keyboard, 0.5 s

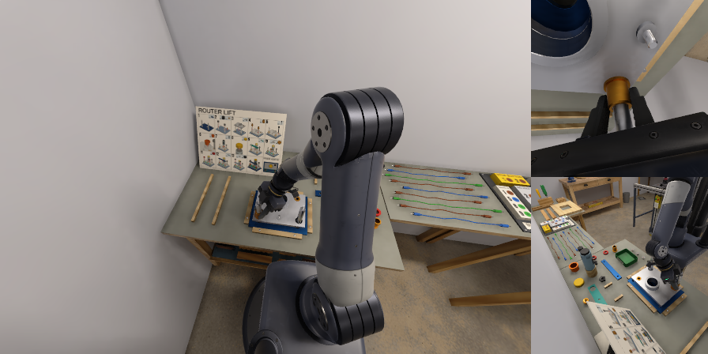R -24 637 323, -48 84 -24, 44 0 -90, 30. Base. Head 9 52. Camera 707, 0 79 62, 100 0 0

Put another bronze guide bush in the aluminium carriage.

> f1 z13
